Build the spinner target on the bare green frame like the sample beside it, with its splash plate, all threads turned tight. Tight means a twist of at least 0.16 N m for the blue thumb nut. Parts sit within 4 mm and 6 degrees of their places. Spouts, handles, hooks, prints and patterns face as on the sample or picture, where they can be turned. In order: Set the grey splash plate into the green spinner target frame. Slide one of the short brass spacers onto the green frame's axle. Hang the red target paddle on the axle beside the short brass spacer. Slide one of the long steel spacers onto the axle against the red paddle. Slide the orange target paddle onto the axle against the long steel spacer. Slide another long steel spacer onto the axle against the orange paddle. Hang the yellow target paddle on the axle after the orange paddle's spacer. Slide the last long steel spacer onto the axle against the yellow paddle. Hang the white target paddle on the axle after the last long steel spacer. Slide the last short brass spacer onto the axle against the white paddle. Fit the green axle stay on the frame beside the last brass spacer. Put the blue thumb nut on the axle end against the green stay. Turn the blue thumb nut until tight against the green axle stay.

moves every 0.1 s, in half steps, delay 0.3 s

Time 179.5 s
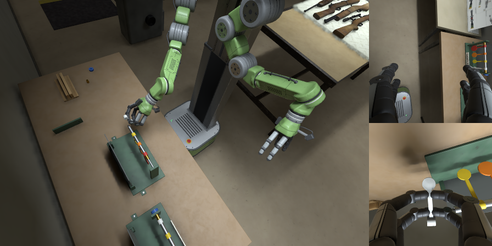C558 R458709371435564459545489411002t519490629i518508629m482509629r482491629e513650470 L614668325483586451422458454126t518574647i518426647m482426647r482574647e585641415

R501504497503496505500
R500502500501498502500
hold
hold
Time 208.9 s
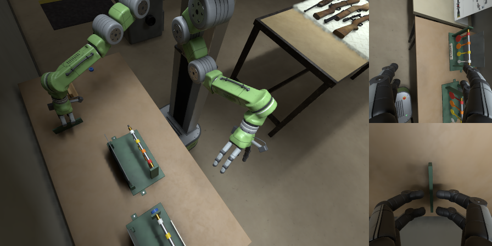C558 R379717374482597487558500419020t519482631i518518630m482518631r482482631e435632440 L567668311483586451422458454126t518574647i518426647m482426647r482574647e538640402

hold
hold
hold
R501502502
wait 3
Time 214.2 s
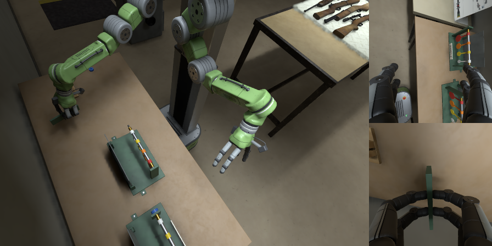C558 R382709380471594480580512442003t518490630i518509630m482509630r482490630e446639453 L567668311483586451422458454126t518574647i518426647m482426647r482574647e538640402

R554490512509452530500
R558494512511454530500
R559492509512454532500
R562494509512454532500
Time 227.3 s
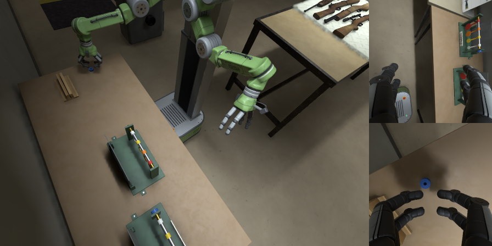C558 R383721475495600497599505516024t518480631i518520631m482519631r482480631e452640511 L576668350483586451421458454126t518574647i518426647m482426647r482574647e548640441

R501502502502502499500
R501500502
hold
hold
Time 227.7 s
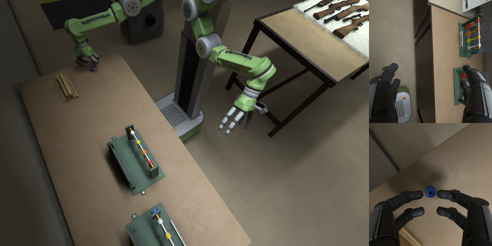C558 R381723477499600500600501507024t518480631i518520631m482519631r482480631e447639509 L576668350483586451421458454126t518574647i518426647m482426647r482574647e548640441

hold
R501504502
R501510502500502500500
R499522503
R499530503
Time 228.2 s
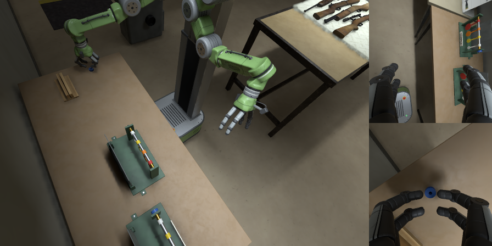C558 R380723477500600500600500507024t518480631i518520631m482519631r482480631e447639509 L576668350483586451421458454126t518574647i518426647m482426647r482574647e548640441

R499536503
R499534503498500501500
R501526502
R501516502
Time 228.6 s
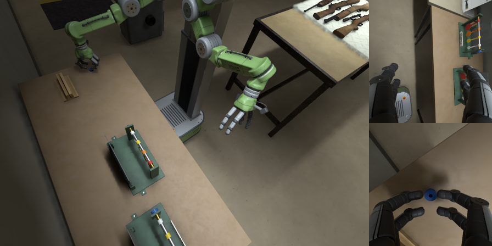C558 R380728477500600500600500506024t518480631i518520631m482519631r482480631e445640508 L576668350483586451421458454126t518574647i518426647m482426647r482574647e548640441

R503510501
hold
hold
R501500502
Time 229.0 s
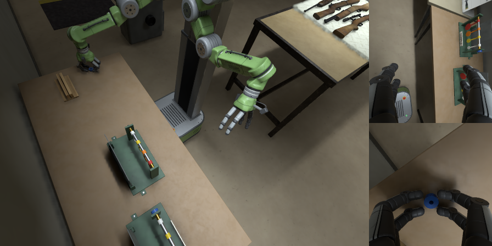C558 R380733477500600500600500506024t518480631i518520631m482519631r482480631e445641508 L576668350483586451421458454126t518574647i518426647m482426647r482574647e548640441

Rt500505500i500495500m500495500r500505500
hold
Ri500495500m500495500r500505500
Rt500503500i500495500m500495500r500505500
Rt500503500i500495500m500495500r500505500
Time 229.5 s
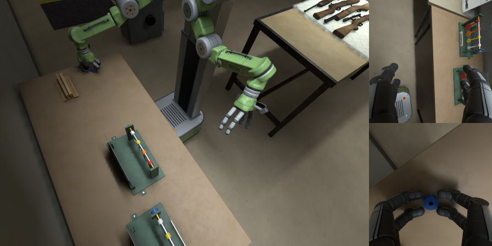C558 R380734477500600500600500506022t518481631i518519631m482518631r482481631e445641508 L576668350483586451421458454126t518574647i518426647m482426647r482574647e548640441

Rt500503500i500495500m500495500r500505500
Rt500504500i500495500m500495500r500505500
Rt500504500i500495500m500495500r500505500
Rt500504500i500499500m500495500r500501500
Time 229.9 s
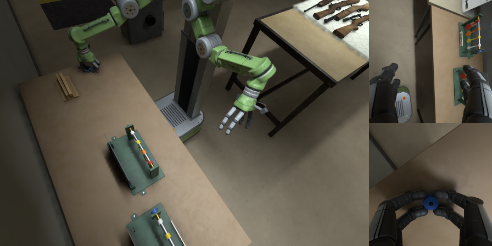C558 R380734477500600500600500506009t518487631i518512631m482511631r482488631e445641508 L576668350483586451421458454126t518574647i518426647m482426647r482574647e548640441

Rt500505500i500501500
hold
Rt500500499i500498499m500498499r500502499
Rt500505495i500488493m500489493r500511493
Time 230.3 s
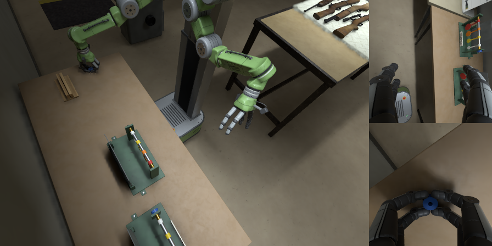C558 R380734477500600500600500506003t518490631i518509631m482507631r482491631e445641508 L576668350483586451421458454126t518574647i518426647m482426647r482574647e548640441

Rt500511491i500480487m500481486r500519487
Rt500516488i500476482m500476481r500524482
Ri500479485
R501498502
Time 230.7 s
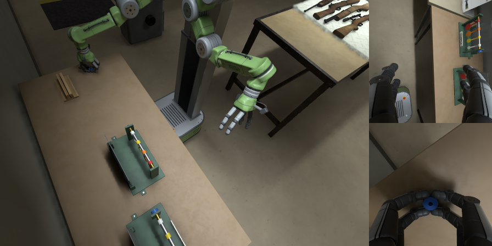C558 R380734477500600500600500506001t518492631i518509630m482506631r482492631e445641508 L576668350483586451421458454126t518574647i518426647m482426647r482574647e548640441

R501494502
R501486502t500514490r500522483
R501474502
R501464502
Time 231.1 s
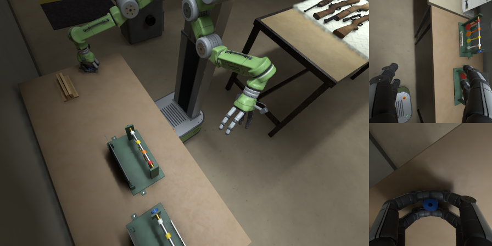C558 R380734477500600500600500506000t518494629i518504629m482504629r482495629e445641508 L576668350483586451421458454126t518574647i518426647m482426647r482574647e548640441

R501456502t500514490i500480484m500477482r500522483
R501458502
R500466500i500479484m500476482
R501480502t500514490m500477481r500523482
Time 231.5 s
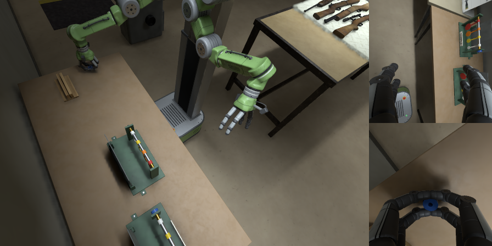C558 R380729477499600500600501506000t518495629i518504629m482504630r482495630e446640509 L576668350483586451421458454126t518574647i518426647m482426647r482574647e548640441

Ri500479483
hold
Ri500478483
hold
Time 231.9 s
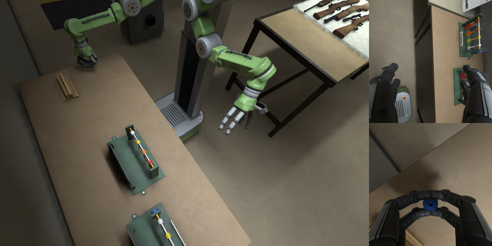C558 R380723477499600500600501506000t519495629i518504629m482504630r482495630e447639509 L576668350483586451421458454126t518574647i518426647m482426647r482574647e548640441

hold
Rt500515489r500524481
R503500501
hold
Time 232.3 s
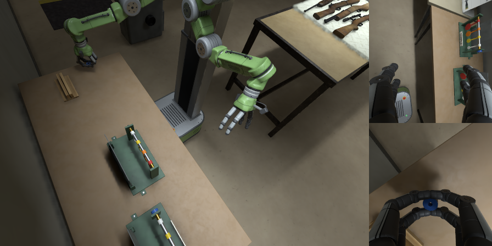C558 R380722477500600500600500506000t519495630i518504630m482504630r482495630e447639509 L576668350483586451421458454126t518574647i518426647m482426647r482574647e548640441

Rt500513490i500480484m500479483r500522483
Ri500481485m500480484r500521484
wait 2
R505492497495502496500
R515486491489504493500
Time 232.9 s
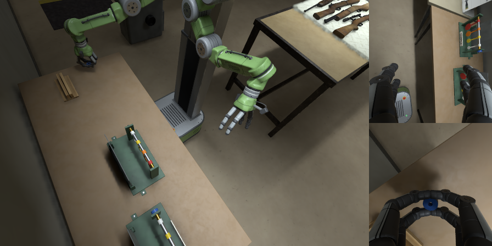C558 R380723477500600500600500506000t519496630i518504630m482504631r482495631e447639509 L576668350483586451421458454126t518574647i518426647m482426647r482574647e548640441

R533476478479508485500
R551470465473512479500
R562468456468514475500
R563474453468512475500
R550480463474508481500
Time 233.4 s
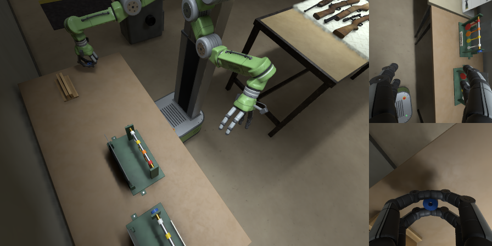C558 R385719473507599490600494502000t519496630i518504630m482504631r482495631e449637511 L576668350483586451421458454126t518574647i518426647m482426647r482574647e548640441

R532488476483506487500
R516494488
hold
R501498502499500498500
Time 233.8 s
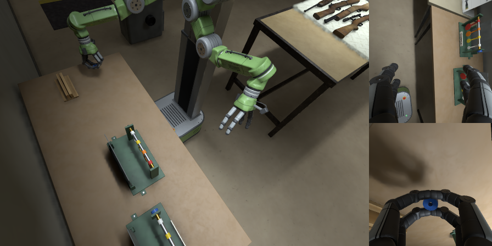C558 R396714464519594471598480498000t519496630i518504630m482504631r482495631e453636513 L576668350483586451421458454126t518574647i518426647m482426647r482574647e548640441

hold
hold
hold
B506505500
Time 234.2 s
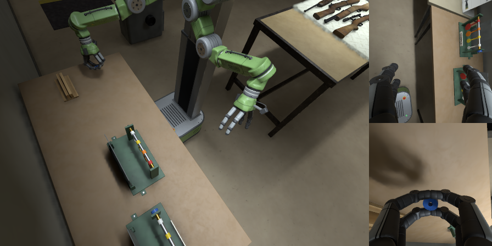C558 R397714463521593468597477497000t519496630i518504630m482504631r482495631e453636513 L576668350483586451421458454126t518574647i518426647m482426647r482574647e548640441

B517514500
R501500497 B531524500
B541532499
B546536499
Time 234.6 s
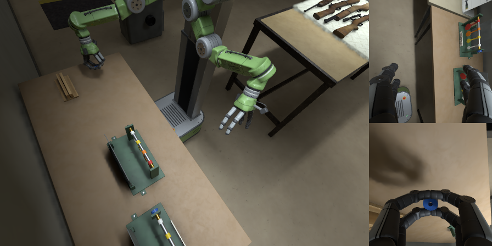C558 R397714462521592468597477497000t519496630i518504630m482504631r482495631e452636510 L576667349483585451421458455126t518574647i518426647m482426647r482574647e547640438

B547537500
B544535500
B537529500
B526521499
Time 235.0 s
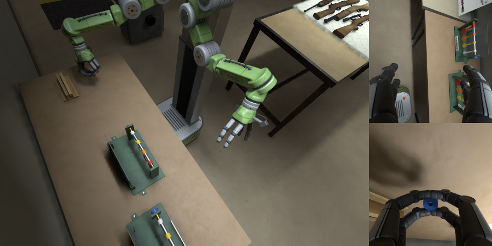C558 R393714444521592468597477497000t519496630i518504630m482504631r482495631e448636494 L572667331483586451421458455126t518574647i518426647m482426647r482574647e543640422

B513510500
hold
hold
hold
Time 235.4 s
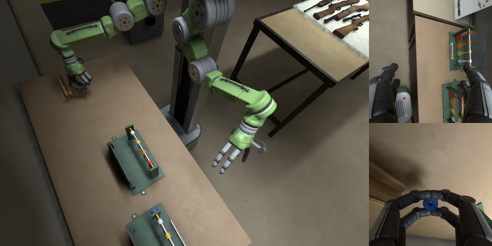C558 R388714423521593469597477497000t519496630i518504630m482504631r482495631e444636474 L566668309483586452421459454126t518574647i518426647m482426647r482574647e538640402

hold
hold
hold
hold
